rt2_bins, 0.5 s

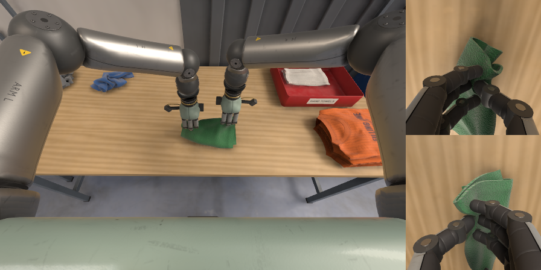R 573 -107 921, 0 0 -100, -100 1 0, 2, tips 0 -7 143, 23 5 144, 0 13 147, -23 5 145. L 554 50 905, 0 0 -100, 100 -1 0, 1, tips 0 9 145, 23 2 144, 0 -9 148, -23 5 144. Base. Head 0 57. Camera 126 0 1496, 54 0 -84, 0 -100 0

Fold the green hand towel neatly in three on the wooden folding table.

0 127 128 132 129 128 129 255 128 128 128 128 128 128 128 128 128 128 128 128 129 128 132 128 128 128 255 128 128 128 128 128 128 128 128 128 128 128 128 128 128 128 128 128
